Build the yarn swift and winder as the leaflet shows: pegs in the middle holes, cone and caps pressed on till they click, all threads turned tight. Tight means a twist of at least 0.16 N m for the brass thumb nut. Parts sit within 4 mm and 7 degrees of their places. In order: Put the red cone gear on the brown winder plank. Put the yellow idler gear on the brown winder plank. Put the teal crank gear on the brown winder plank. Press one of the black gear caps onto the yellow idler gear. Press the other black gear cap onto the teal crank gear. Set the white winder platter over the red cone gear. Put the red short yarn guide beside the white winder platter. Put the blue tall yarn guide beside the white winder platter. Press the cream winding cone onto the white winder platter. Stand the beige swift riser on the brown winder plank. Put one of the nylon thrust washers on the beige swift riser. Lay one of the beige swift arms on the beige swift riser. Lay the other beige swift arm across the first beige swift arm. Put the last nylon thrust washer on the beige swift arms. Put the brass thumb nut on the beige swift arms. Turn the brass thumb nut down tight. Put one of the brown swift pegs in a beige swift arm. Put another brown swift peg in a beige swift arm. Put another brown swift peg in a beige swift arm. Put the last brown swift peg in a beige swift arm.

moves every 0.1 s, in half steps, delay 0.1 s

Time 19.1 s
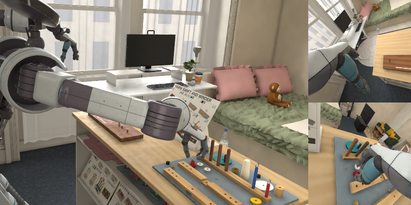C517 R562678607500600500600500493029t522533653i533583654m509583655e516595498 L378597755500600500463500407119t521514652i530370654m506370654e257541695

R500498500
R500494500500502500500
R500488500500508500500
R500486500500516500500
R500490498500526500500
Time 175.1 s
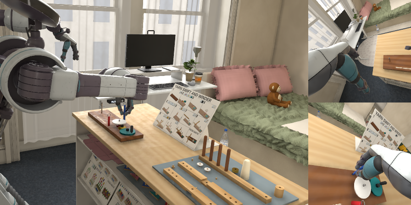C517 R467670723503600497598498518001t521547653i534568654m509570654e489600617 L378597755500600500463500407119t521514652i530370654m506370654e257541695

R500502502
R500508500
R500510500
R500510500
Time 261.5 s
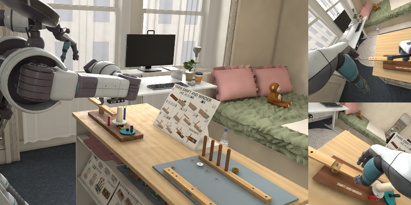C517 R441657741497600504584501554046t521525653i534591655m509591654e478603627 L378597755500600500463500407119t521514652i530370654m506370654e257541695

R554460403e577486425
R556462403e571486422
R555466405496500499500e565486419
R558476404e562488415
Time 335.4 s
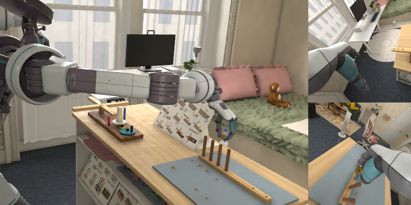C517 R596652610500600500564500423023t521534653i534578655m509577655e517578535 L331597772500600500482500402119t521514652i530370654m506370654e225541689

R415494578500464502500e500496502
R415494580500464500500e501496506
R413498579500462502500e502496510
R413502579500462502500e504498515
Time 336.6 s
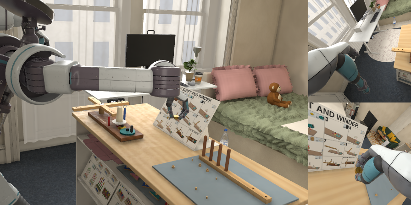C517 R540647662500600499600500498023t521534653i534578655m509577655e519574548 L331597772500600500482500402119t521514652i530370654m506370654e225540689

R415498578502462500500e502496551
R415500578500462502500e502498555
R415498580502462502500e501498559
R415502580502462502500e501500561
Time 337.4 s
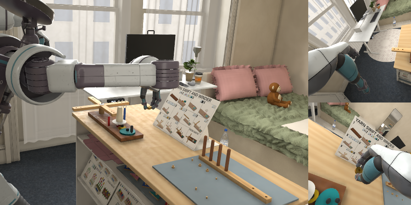C517 R506647692500600499588500548023t521534653i534578655m509577655e519573573 L331597772500600500482500402119t521514652i530370654m506370654e225541689

R415500580500462502500e489500569
R415498580502462502500e487502569
R415500578502462500500e485502571
R415500578502462500500e480502574
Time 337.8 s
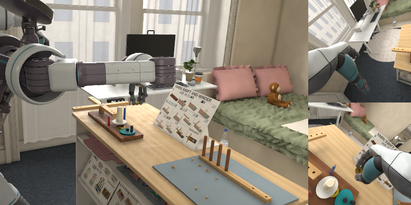C517 R485647711500600499569501573023t521534653i534578655m509577655e517573589 L331598772500600500482500402119t521514652i530370654m506370654e225540689

R415502580502462502500e478504574
R417506580502462502500e477508571
R417516578502464502500e472514575
R417518578502464500500e470516572
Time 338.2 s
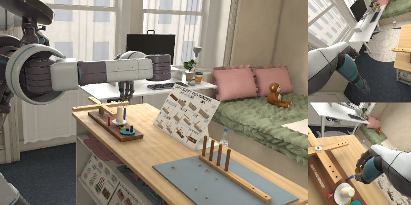C517 R467647727500600499546501589023t521534653i534578655m509577655e512573605 L331597772500600500482500402119t521514652i530370654m506370654e225541689

R417522578502464500500e466518576
R417526576502464502500e462522575
R419524576502464502500e460522573
R424522573502464502500e456522572
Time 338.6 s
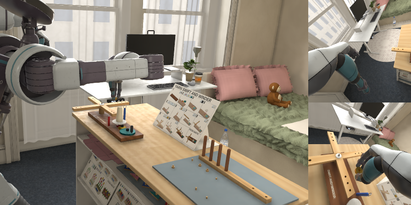C517 R449652744500600499521501598023t521534653i534578655m509577655e504576621 L331597772500600500482500402119t521514652i530370654m506370654e225540689

R431522566502468500500e460522563
R440516557502474500500e461518555
R452518545502480502500e467518543
R466512533502484502500
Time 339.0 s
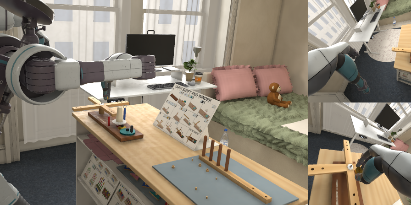C517 R434656757500600498498502600023t521534653i534578655m509577655e495580635 L331598772500600500482500402119t521514652i530370654m506370654e225541689

R480514521502490500500
R490518513502494500500
R495518505
R500516502
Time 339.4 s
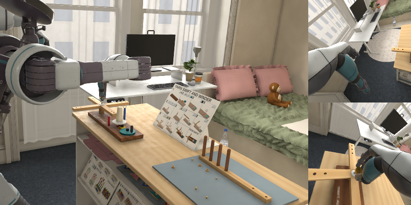C517 R428659763499600499489501599023t521534653i534578655m509577655e491583640 L331597772500600500482500402119t521514652i530370654m506370654e225540689

R500510500
hold
hold
hold
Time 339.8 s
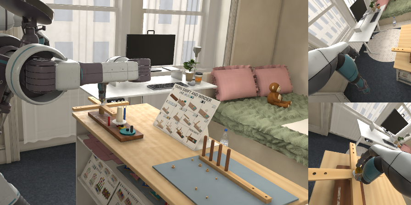C517 R428662763499600499489501599023t521534653i534578655m509577655e491585640 L331597772500600500482500402119t521514652i530370654m506370654e225540689

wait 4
R502502500
R502506500
R500508500
R500508500
R500508500
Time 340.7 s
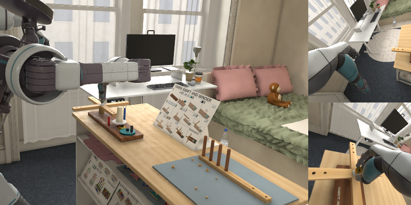C517 R428663763499600499489501599023t521534653i534578655m509577655e491585640 L331597772500600500482500402119t521514652i530370654m506370654e225541689

R500510500
R500510500
R500508500
hold
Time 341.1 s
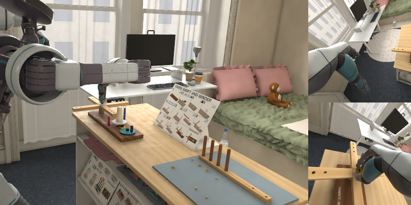C517 R428665763499600499489501599023t521534653i534578655m509577655e490587640 L331597772500600500482500402119t521514652i530370654m506370654e225541689

hold
R500504500500534500500t500506499i500497499m500497499e496540501
R500504500500570500500t500499500i500499500m500499500e482572509
R500502500500588500500t500501500m500499500
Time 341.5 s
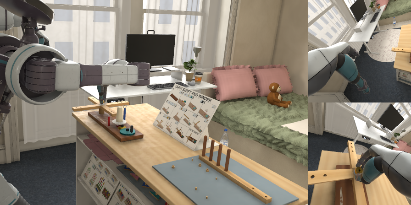C517 R428665763498600499505501600023t520534653i534578655m509577655e490590640 L331598772500600500482500402119t521514652i530370654m506370654e225540689

R500502500498592498500t500501500m500499500
R498502500499594496500t500502500i500499500
R498502502499596496500e432512562
R498500502499596496500i499499500
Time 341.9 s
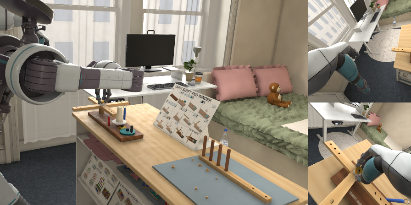C517 R428665763498600500565502576025t520532654i534578655m509578655e482599647 L331597772500600500482500402119t521514652i530370654m506370654e225540689

R498500502498594498500t501503499e417512566
R498502502498594498500t502504499i499499499m500498499e413502563
R498500502499594496500t503503499i500500499m500499499
R496500499497576495500t503500499i500504499m500503499e422510546
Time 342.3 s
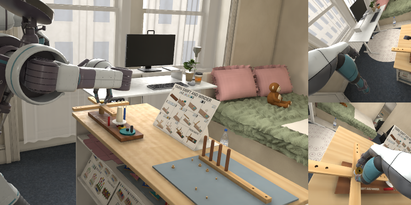C517 R429665763497600500599503517025t519531654i533578655m509577655e467601659 L331597772500600500482500402119t521514652i530370654m506370654e225540689

R494504497496548497500t503498499i500509499m499509499e448500532
R496502499498490498500t503497500i500509500m499509499
R500500500500430498500t501498500i500504500e564468467
R502498498500394500500t499500501i500500501m500501501
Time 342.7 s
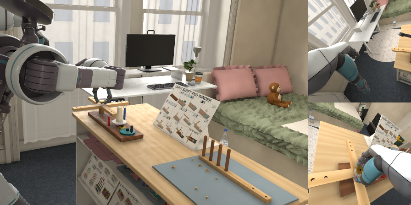C517 R428666763499600499600501502036t523530653i533587654m509586654e458602665 L331598772500600500482500402119t521514652i530370654m506370654e225541689

R501498496500386500500e601506425
R501500496502384502500t499501500
R500502498502384502500
R502498500502392502500
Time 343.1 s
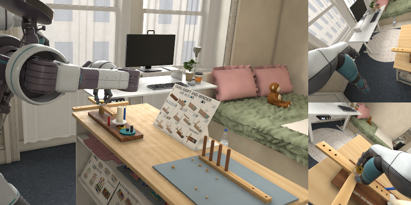C517 R428666762500600498567501575035t522530653i533586655m509586655e477600652 L331597772500600500482500402119t521514652i530370654m506370654e225541689

R500500500501400504500
R500498500501410504500e544494454
R500498500501420504500
R502498502501428504500
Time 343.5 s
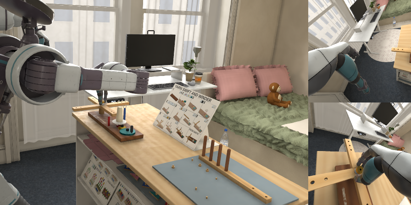C517 R428666762501600499503501600035t522530653i533586655m509586655e489599641 L331597772500600500482500402119t521514652i530370654m506370654e225541689

R502500502501432504500t500501500i500498500m500498500e510498487
R502498502501434504500t500504500i500495500m500495500e502492498
R500496502501434504500i500494500m500495500
R498498502499436504500t500504500i500495500m500495500
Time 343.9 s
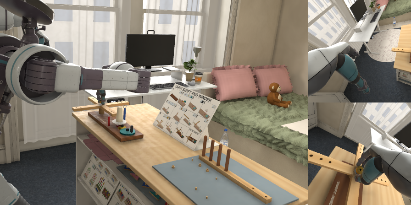C517 R428666762500600500456500590030t522532653i533582655m509583655e491598638 L331597772500600500482500402119t521514652i530370654m506370654e225541689

R498500500499440504500t500504500i500499500
R500498500500450502500t499500500i500498500m500499500e477524521
R500500502t500507498i500496498m500496498
R500500502500518500500t501512497i499492498m500493497
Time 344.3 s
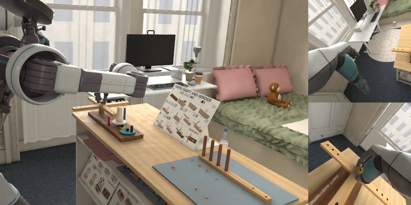C517 R428666762499600500425499566025t522534653i534580655m509580655e487603641 L331597772500600500482500402119t521514652i530370654m506370654e225541689

R500500500500552500500t501513496
R500498498500564500500t501511497i499496499m500496498
R500500500500566500500t501511497i499495498e515498482
R500500500500566500500t501512497i499494498m500494498e504540485
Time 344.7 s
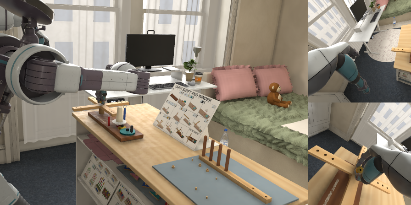C517 R428666762499600499451500587023t521536652i534579655m509580654e490599639 L331597772500600500482500402119t521514652i530370654m506370654e225541689

R500498500502568500500t502514497i499492498m500493498e494564489
R500498500502572498500t502515496
R500498500500578498500
R500498500500584498500t502513497i499493498
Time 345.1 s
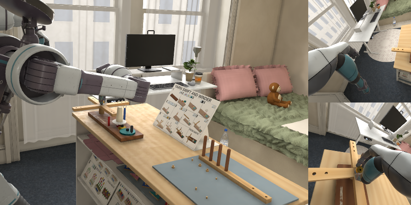C517 R428666762498600499500501600022t522536653i534578654m509580654e489608637 L331597772500600500482500402119t521514652i530370654m506370654e225541689

R500498502500594498500t501512497
R500498502498606498500t501511497m499494497e436516561
R500498500498614498500t501511497i499494498m499495498
R498498500499616496500t501510497e412476583
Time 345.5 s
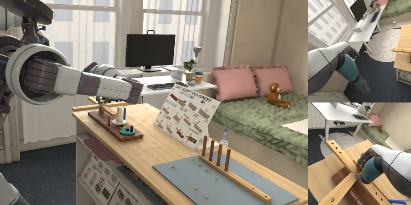C517 R428666762497600500565502576022t522536653i534578654m509579654e481612645 L331597772500600500482500402119t521514652i530370654m506370654e225541689

R498498500497616495500t501511497e409440589
R500496500497614495500t501510498e404432586
R500496498497592495500t501505499i499498499m500498499e417458566
R498496498497560495500t500501500i500501500m500501500e441474541
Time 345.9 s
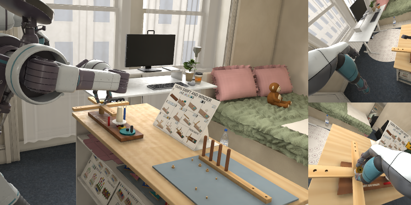C517 R428666763498600501600502505023t522535653i534578654m509579654e463605661 L331598772500600500482500402119t521514652i530370654m506370654e225540689

R500498498498500498500t500500499e497474508
R502496498498436500500t500499500i500501500m500501500e559466471
R503498496500396500500
R501500496500386500500t500498500i500502500m500502500e601508427
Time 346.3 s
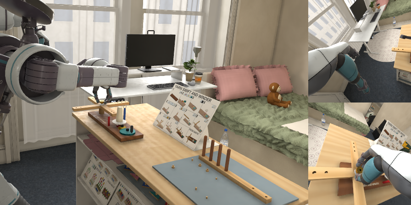C517 R428666763499600499598501519026t522534653i534580654m509581654e461599663 L331598772500600500482500402119t521514652i530370654m506370654e225540689

R500498498500384502500t500497500i500503500m500503500e596524418
R500502500500384502500
R502500500502390502500t499500500e578498427
R500500500503400505500i500502500m500501500
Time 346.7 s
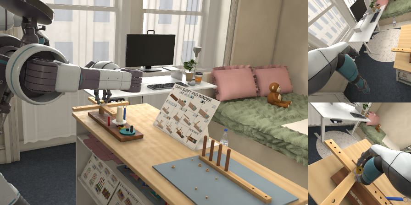C517 R428666762501600498552501586032t522531653i534583654m509584654e480600649 L331597772500600500482500402119t521514652i530370654m506370654e225541689

R500498500503408505500t499500500e546492451
R502498500501420504500m500501500
R502498500499428504500i499501500
R500502500499432504500i499500500m501499500
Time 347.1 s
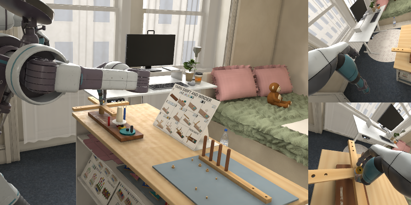C517 R428666762501600499491501600033t521531653i534585654m509585654e490598640 L331597772500600500482500402119t521514652i530370654m506370654e225540689

R502500502501434504500t500504500i500496500m501496500e505496497
R502500502501436504500
R502498502501436504500i500496500m500495500
R498502500499438504500t500499500i500496500
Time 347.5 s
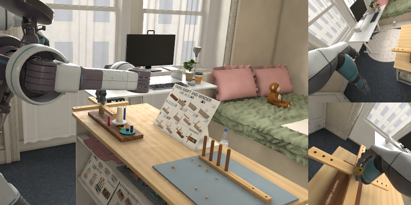C517 R428666762500600500447500585027t521534653i534581654m509581654e490598639 L331597772500600500482500402119t521514652i530370654m506370654e225541689

R500500500500448502500t500503499i499499499m499498499e475524520
R498500500500464502500t501511498i499497499m499496498
R498500500500482500500t501517496i499495498m500493497
hold
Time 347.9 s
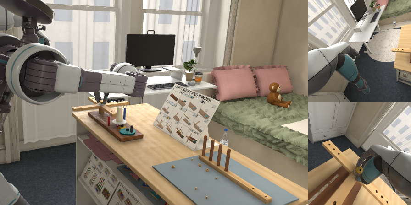C517 R428666762499600500422499563024t522535653i533580654m509580654e486603642 L331597772500600500482500402119t521514652i530370654m506370654e225540689

Rt500516496i499493499m500493498
hold
R498500500498508500500i499494499
R500500500498532500500
